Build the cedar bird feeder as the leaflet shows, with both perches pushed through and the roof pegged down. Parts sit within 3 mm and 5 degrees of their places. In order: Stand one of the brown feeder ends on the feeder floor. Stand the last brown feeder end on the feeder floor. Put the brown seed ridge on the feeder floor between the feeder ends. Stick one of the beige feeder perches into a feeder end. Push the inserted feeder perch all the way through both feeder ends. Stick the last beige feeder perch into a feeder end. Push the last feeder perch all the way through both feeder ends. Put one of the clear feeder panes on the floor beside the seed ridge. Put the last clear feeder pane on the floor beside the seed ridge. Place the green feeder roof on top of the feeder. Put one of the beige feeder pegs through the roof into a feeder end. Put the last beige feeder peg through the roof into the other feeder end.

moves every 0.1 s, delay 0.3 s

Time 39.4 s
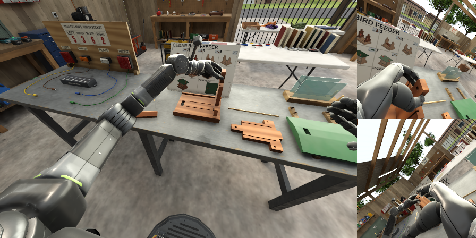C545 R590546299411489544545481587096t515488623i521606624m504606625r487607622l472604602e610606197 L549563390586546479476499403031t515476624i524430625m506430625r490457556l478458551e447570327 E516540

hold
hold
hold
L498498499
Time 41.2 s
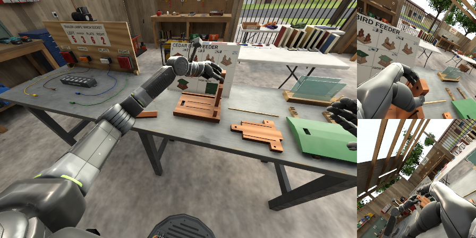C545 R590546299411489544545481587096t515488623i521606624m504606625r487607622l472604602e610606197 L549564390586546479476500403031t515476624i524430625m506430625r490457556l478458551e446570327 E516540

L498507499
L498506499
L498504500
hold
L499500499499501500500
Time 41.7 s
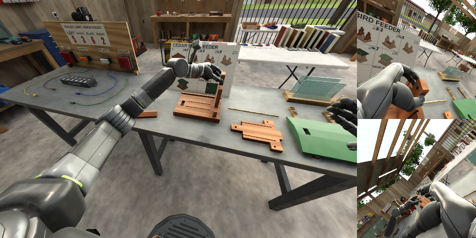C545 R590546299411489544545481587096t515488623i521606624m504606625r487607622l472604602e610606197 L549566390586546479476500403031t515476624i524430625m506430625r490457556l478458551e446571327 E516540

hold
L499500499500500500500
hold
hold
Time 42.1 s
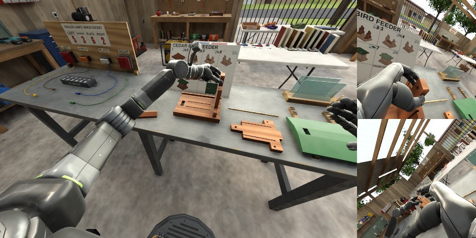C545 R590546299411489544545481587096t515488623i521606624m504606625r487607622l472604602e610606197 L548567390586546479476500403031t515476624i524430625m506430625r490457556l478458551e446572327 E516540

Lt500491498i499504499m500505498
Lt500497500i500501500m500502500
Lt500501500i500499500m500499500
Lt500501500i500499500m500499500
Lt500502500i500498500m500498500
Lt500502500i500498500m500498500
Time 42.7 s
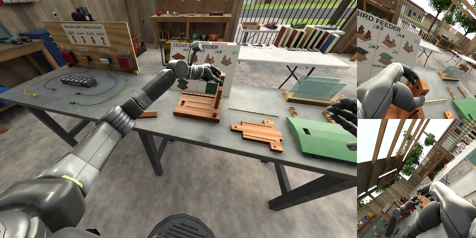C545 R590546299411489544545481587096t515488623i521606624m504606625r487607622l472604602e610606197 L548567390586546479476500403033t516477624i524429625m506429625r490457556l478458551e446572327 E516540

Lt500506500i500494500m500494500r500501501l500501501
Lt500509500i500492500m500491500r500501502l500500503
Lm500493500r500502506l500501503
Lr500501504l501503504
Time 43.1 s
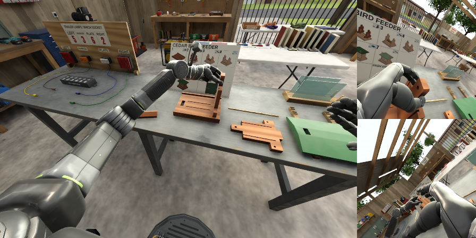C545 R590546299411489544545481587096t515488623i521606624m504606625r487607622l472604602e610606197 L548567390586546478476500403037t515479624i524427625m506427626r490457556l478458551e446572327 E516540

Lr500502506l501502505
Lr500501505l500500503
Ll500499503
Ll500500502
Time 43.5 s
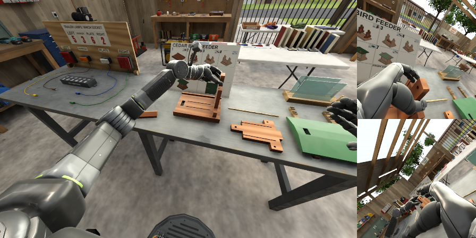C545 R590546299411489544545481587096t515488623i521606624m504606625r487607622l472604602e610606197 L548567390586546478476500403053t515487624i524420625m506419626r490459561l478461555e446572327 E516540

Lr500500501
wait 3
Ri501500500r500492501l500499501
Ri502500500m501500500r500462496l502480507
Rm502500500r502437471l505448499
Ri502500500r502445450l507437472
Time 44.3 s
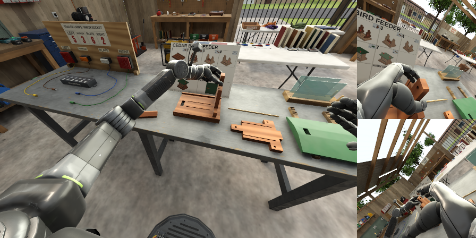C545 R590546299411489544545481587096t515488623i521606624m504606625r487607622l472604602e610606197 L548567390586546478476500403053t515488624i524419625m506419626r490460566l478461559e446572327 E516540

Rr502471450l505456452
Rr501494474l502485459
Rl500500480
Rr501500498
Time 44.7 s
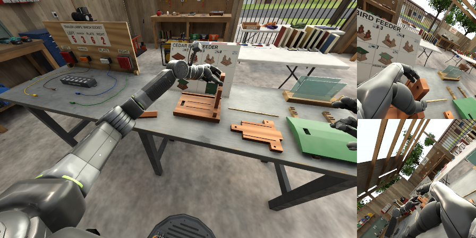C545 R590546299411489544545481587096t515488623i523605624m506606625r489546596l476554602e610606197 L548567390586546478476500403053t515488624i524419625m506419626r490460566l478461559e446572327 E516540

R494503504499500497500t500505501i500492501m500494500r500501496l501500498 L494494501
R486510513496500491500t500511501i500486501m500489500 L485484503
R478518523493500485500t500511501i500486501m500488500r500500498 L476477503
R473524530491501481500t500513500i500489500m500488500 L471475502
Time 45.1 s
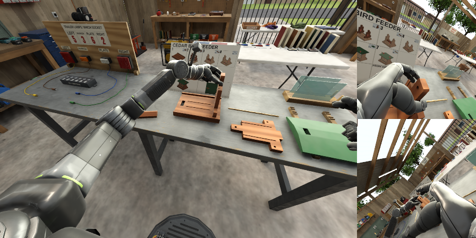C545 R590546299411489544545481587096t515488623i524605624m506606625r490540570l478539561e610606197 L548567390586546478476500403053t515488624i524419625m506419626r490460566l478461559e446572327 E516540

R471528533490501478500t500512500i500490500m500488500 L466480496501500501500
R471531534489501476500t500511500i500496500m500489500 L458485488503499504500
R475532533488501476500t500506500i500496500m500495500e526464535 L453491482506498508500e453495492
R478532532488501475500t500501500i500499500m501500500e512488547 L450492479508497511500
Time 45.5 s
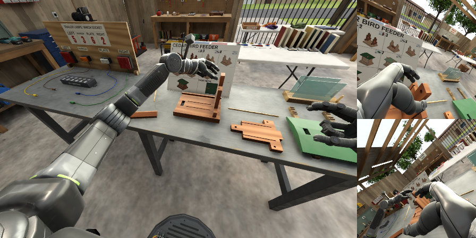C545 R583553308410509544542481589077t515500624i524590626m506593625r490540566l479539560e618598199 L541560391586546479476500403053t515488624i524419625m506419626r490460566l478461559e441570327 E516540

R480532533488501474500t500511499i499493499m500496499r500500498l500500499e501504557 L449492478510496514500
R482532534487502473500t500501500i500500499m500499500r500501500l500501500e494508564 L449492477510496516500
R484532534487502471500t500512499i500495500m500493499r500500499l500500499 L447492476511496516500
R486529532487501470500t500496500i500502500m500500501r500500501l500500501 L447492476511496516500
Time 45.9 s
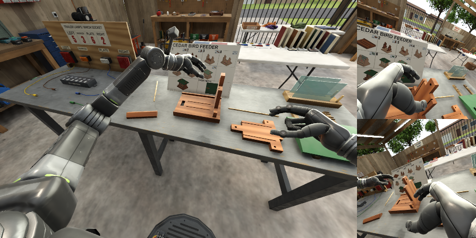C545 R573568321420545539535482592059t515510624i524584626m506584625r490540566l479539560e629584213 L523556386582556485479505402054t515488624i524419625m506419626r490460566l478461559e423567324 E516540

R489527531486501470500 L446492476511496517500
R492525529486501470500 L447492476511496517500
R495522527487501470500m500501500 L447492476511495517500
R497519525487501471500 L448492476511495516500
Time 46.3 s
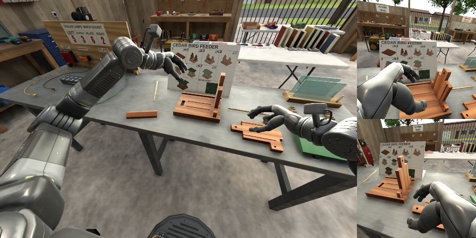C545 R568583335445578529530486594047t515518624i524580625m506580625r490540566l479539559e625586238 L501554377568573500483516403054t515488624i524419625m506419626r490460566l478461559e405562317 E516540

R499516523487501472500 L450492476511496516500
R501513519488501474500 L455494478509497515500
R502512515490501477500 L465495483507497512500
R502515511493500484500 L482496490
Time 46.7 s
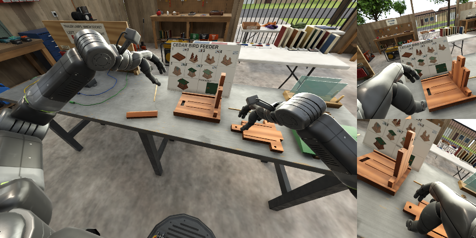C545 R567594346482598512527493596055t515512624i523582625m506582626r490540566l479539560e616582262 L479551368549585517485528405054t515488624i524419625m506419626r490460566l478461559e390557305 E516540

R502515506496500491500
R502509502 L502499499
R501502500500500499500
R500499499
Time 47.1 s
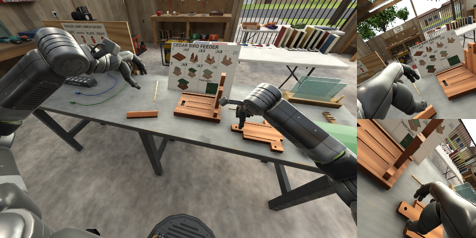C545 R569600352514599497527499596056t515512624i523582625m506582626r490540566l479539560e608577275 L464550362534590528485535408054t515488624i524419625m506419626r490460566l478461559e381553295 E516540

hold
hold
hold
R501499498 L502499499
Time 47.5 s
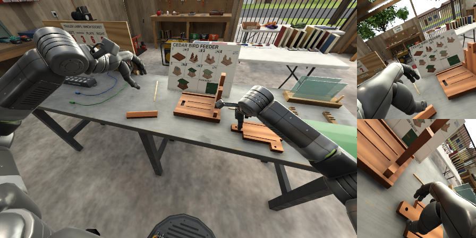C545 R569602353517598496527500596056t515512624i523582625m506582626r490540566l479539560e606577276 L464550362534590528484535408054t515488624i524419625m506419626r490460566l478461559e381553295 E516540

L503499499
hold
R501498499
hold
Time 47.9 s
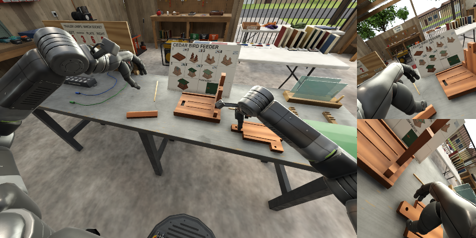C545 R569602353517598496527499596056t515512624i523582625m506582626r490540566l479539560e606577275 L464550362534590528484535407054t515488624i524419625m506419626r490460566l478461559e381553295 E516540

R501499499
R502505499
R504512499
R504516499 L501499498
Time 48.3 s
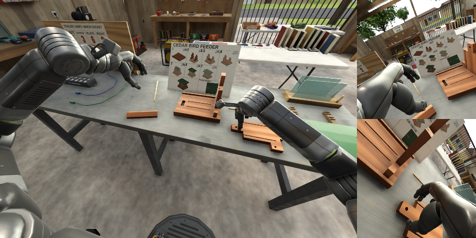C545 R569602353517598496527499596056t515512624i523582625m506582626r490540566l479539560e606577275 L465550362534590528484535408054t515488624i524419625m506419626r490460566l478461559e381553295 E516540

R503515499
R502515499
R501514499500501500500e501503498
R500509499e501501499
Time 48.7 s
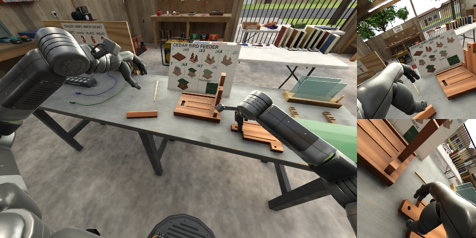C545 R570606353517598496527499596056t515512624i523582625m506582626r490540566l479539560e607579274 L465550362534590528484535408054t515488624i524419625m506419626r490460566l478461559e381553295 E516540

hold
hold
Rt500502501i501498501m500498500
Rt500508501i501493501m500492500
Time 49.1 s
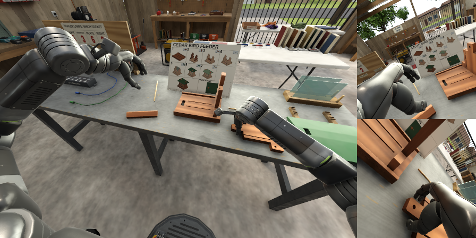C545 R570612353517598495528500596055t515512624i523582625m506582626r490540566l479539560e607581273 L464550362534590528484535407054t515488624i524419625m506419626r490460566l478461559e381553295 E516540

Rt500513500i501488500m500488499
Ri500488500m500488500
Rt500510500i500488500m500493500
Rt500503499i499499499m500499499r500500499l500500499
Rt501508498i499498499m500497498r500500497l500500497
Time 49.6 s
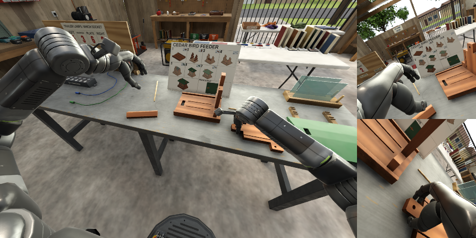C545 R570612353517598496528499596044t515518625i524577626m506575625r490540566l479539560e607581273 L464550362534590528484535408054t515488624i524419625m506419626r490460566l478461559e381553295 E516540

R501501498t501513496i499496498m500494497l501500497
Rt501512497r500500497
Rt501512497i500493499m500492498r500500497l501501497
Rr500500497
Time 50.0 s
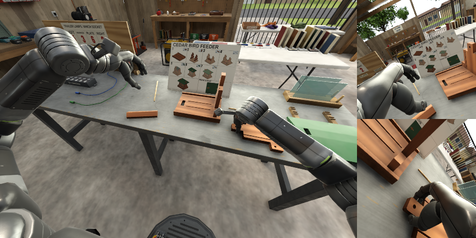C545 R570612353517598496528499596033t515524624i523571625m506571625r490540564l478539558e607581273 L465550362534590528484535407054t515488624i524419625m506419626r490460566l478461559e381553295 E516540

Rr500500497
Rr500500497l500500498
hold
Rr500501497l500500498
R501499498
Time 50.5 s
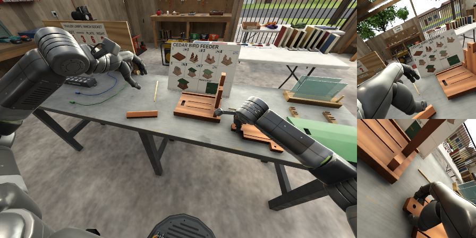C545 R570612353517598496528499596032t515524624i524571625m506571625r490540560l479540554e607581273 L465550362534590528484535408054t515488624i524419625m506419626r490460566l478461559e381553295 E516540

R501490498501500505500
R502478498502500510500r499501499l500501499
R503466499504500515500t500508499i499497500m500494499
R504462498505500517500m500495499r499501499l500501499
R504461498505500518500t500510498i499496499m499494498r500501499l500501499
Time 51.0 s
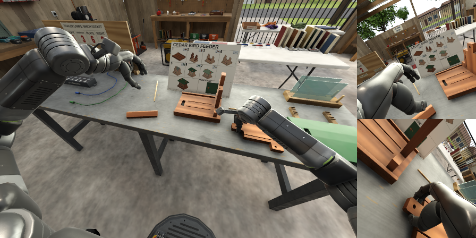C545 R570610353513599497528500596031t515524624i524570625m506570625r491541557l479540552e608581272 L465550362534590528484535407054t515488624i524419625m506419626r490460566l478461559e381553295 E516540

R504463498505500518500t500512498i500495499
R503465499505500518500t501513497m499493498r500501499
R504467498505500518500m500493498
R504468498505500518500
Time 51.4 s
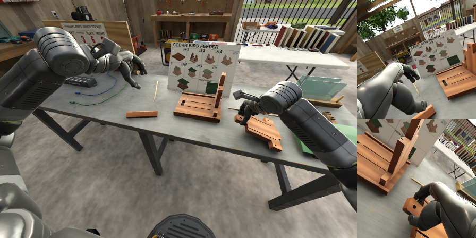C545 R570595353489599503528500596032t515523624i523570625m506570625r490542556l478542551e612578269 L464550362534590528484535408054t515488624i524419625m506419626r490460566l478461559e381553295 E516540

R504469498505500518500e508498491
R503473498505500517500
R503477498505500517500
R503480498505500518500
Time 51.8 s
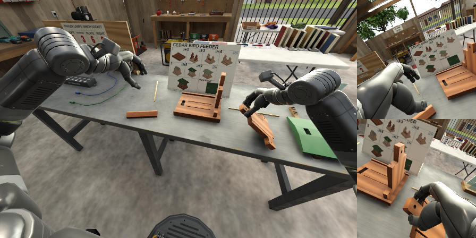C545 R571582353464593510528500596032t515524624i524570625m506570625r490543556l478542551e615578266 L464550362534590528484535408054t515488624i524419625m506419626r490460566l478461559e381553295 E516540

R503481499506500518500
R502481499506500518500
R502483498505500518500
R502483498505500518500
